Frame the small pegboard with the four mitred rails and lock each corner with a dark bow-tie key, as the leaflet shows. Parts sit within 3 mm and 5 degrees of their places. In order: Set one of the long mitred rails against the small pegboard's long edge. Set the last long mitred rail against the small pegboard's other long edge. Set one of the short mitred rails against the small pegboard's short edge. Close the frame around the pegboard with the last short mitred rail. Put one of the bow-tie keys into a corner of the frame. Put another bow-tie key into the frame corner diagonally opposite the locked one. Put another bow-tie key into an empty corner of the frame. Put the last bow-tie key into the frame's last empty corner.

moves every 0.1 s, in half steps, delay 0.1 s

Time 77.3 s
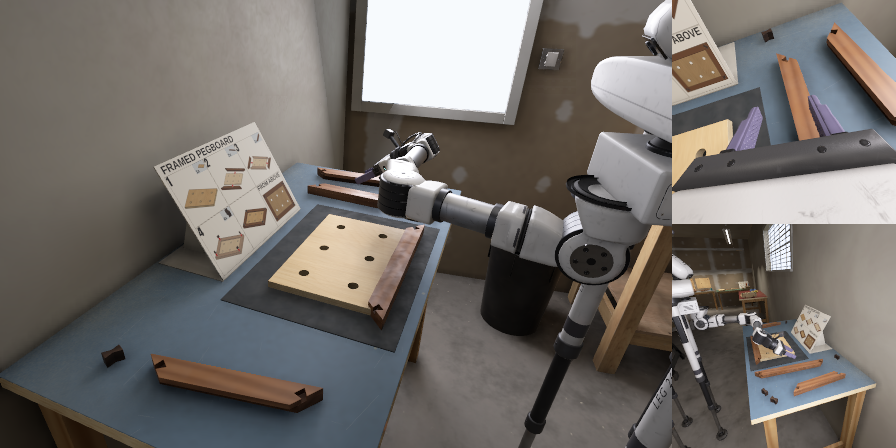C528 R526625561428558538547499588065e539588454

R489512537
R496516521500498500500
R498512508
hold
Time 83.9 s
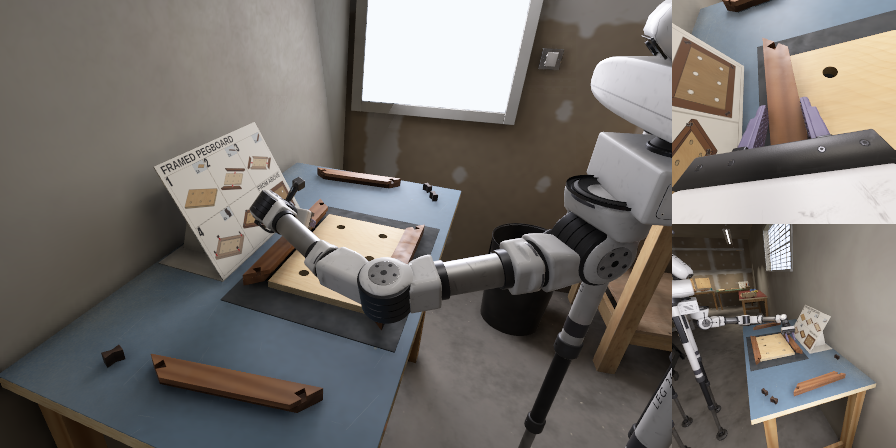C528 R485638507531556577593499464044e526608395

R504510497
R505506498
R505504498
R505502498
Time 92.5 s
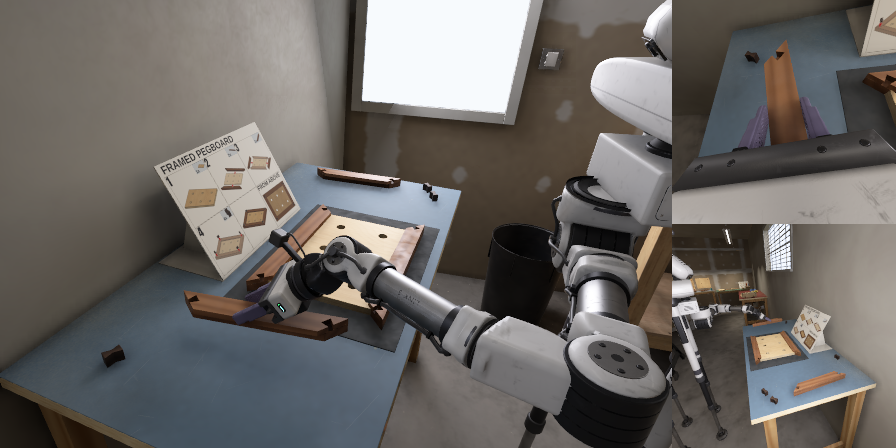C528 R465623401422559518522499598044e573584324

R546500598500504500500e454506528
R546500598e450508530
R546502598500504500500e447502536
R544500597500504500500e441502544
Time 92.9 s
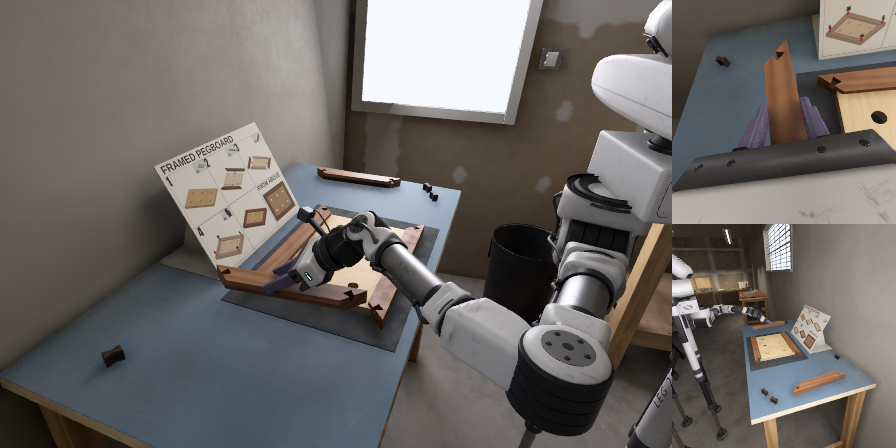C528 R473623419422559520524499597044e564586330

R544498597500504500500e440502550
R546498598500504500500e437502555
R546502598501504498500e436502566
R546498598500504500500e436498570
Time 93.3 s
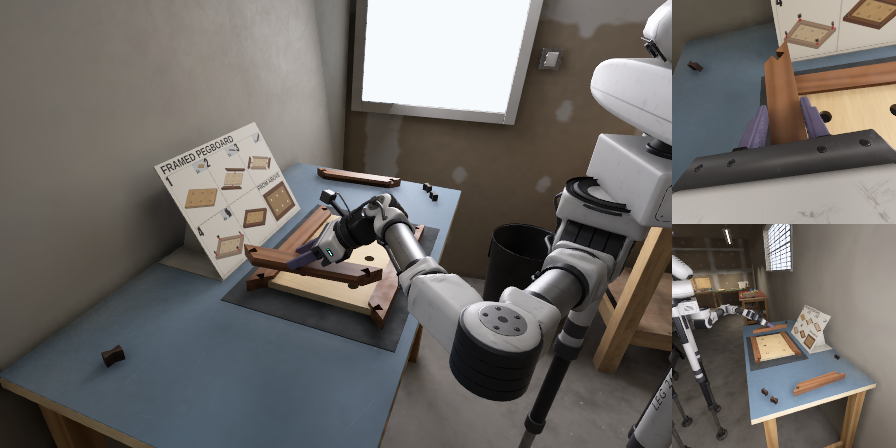C528 R484623443423560522527499596044e550587341

R548502598500506500500e439502581
R546500598e441500587
R546502597500504500500e445500596
R546498598500504500500e451496598
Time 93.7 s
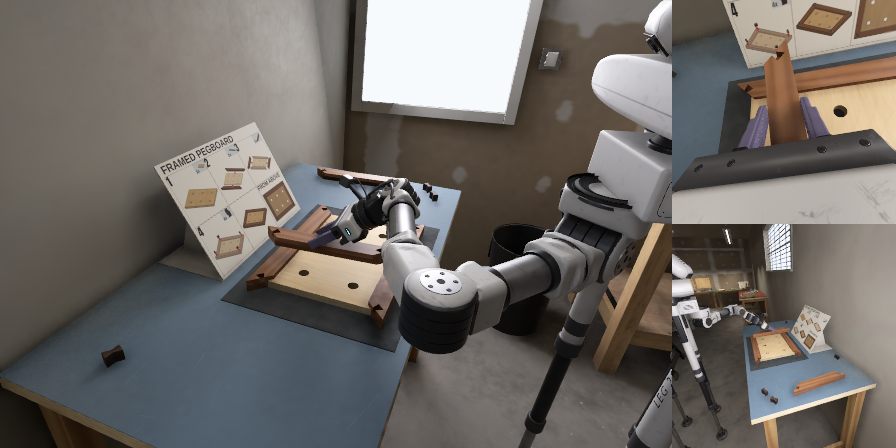C528 R494623464424560524530499596044e537587358

R546498597500504500500
R546498597500504500500
R546498598502504501500
R546500598500504500500
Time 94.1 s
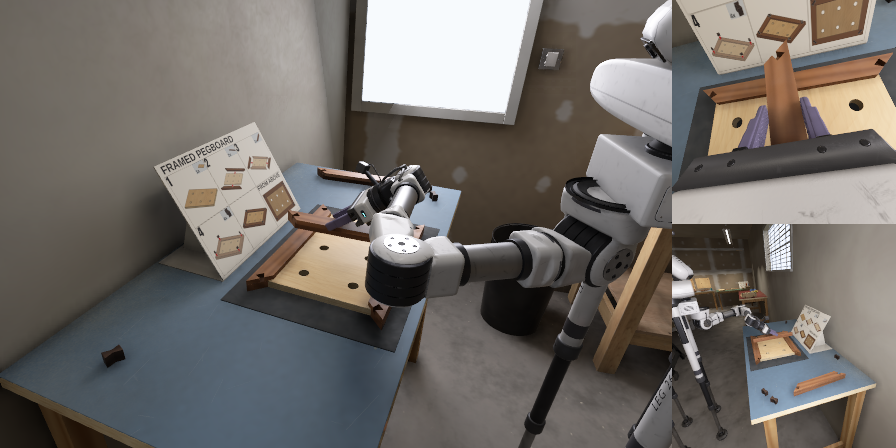C528 R504623486424560526532499595044e527586380

R544500597500504500500
R546500597500504500500
R546502597
R546504597500504500500e508478606
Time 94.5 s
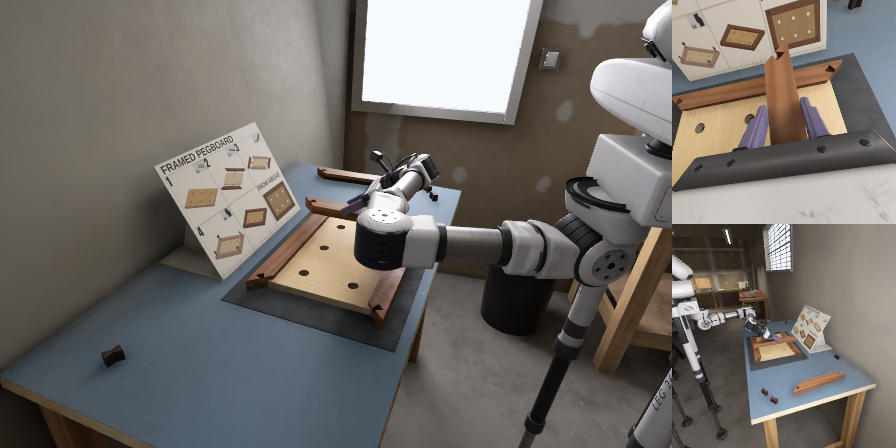C528 R514624507425560528534500594044e524587404

R544508593e515464600
R541512585e518482591
R534524570e520508578
R525530551
